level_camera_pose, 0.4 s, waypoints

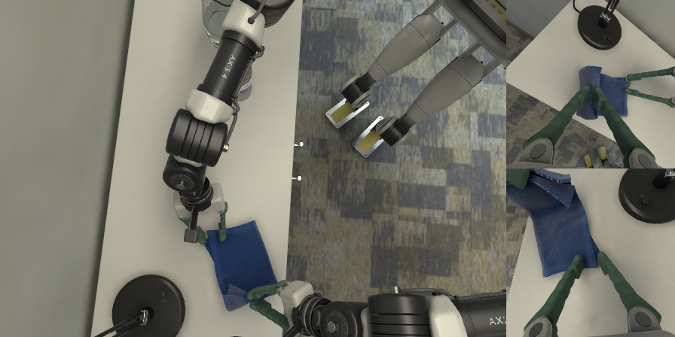R -92 834 -47, 10 84 -54, -98 0 -18, 31. L 13 758 -176, -57 82 -3, -30 -18 94, 4. Camera 859, 1 99 13, 100 -1 0
R477708238510584446402500482031 L503690206443582497470482594004

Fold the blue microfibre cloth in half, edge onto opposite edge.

R477709239509584446401500483025 L503689206443582497470482594003
